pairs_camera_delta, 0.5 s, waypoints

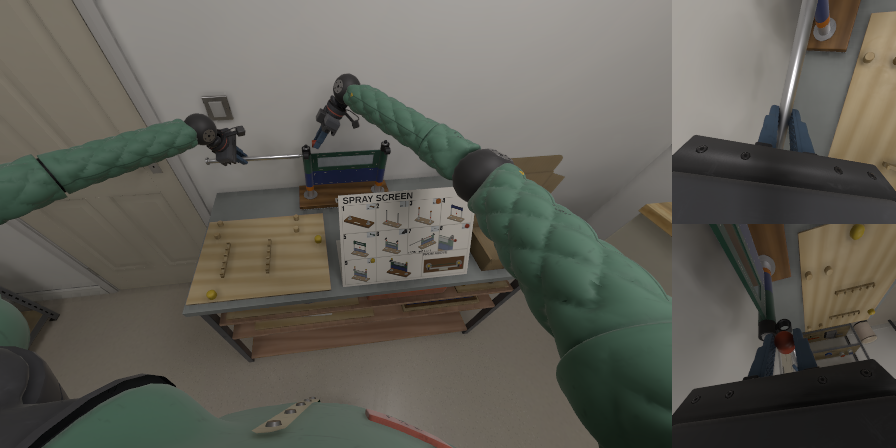R -70 -299 918, -51 61 61, 11 75 -66, 26. L -345 -243 933, 26 16 95, 9 98 -19, 15. Base. Head 8 48. Camera 1599, 0 -66 -75

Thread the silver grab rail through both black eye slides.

R: position x=-9 y=+19 z=+23 grip=-26 | L: position x=+7 y=-1 z=+2 rotation rx=+0.0 ry=+0.1 rz=-0.1 grip=-15 | base forward=+0 left=+0 turn_left=+0.0 | head pan=-0.2 tilt=+0.0
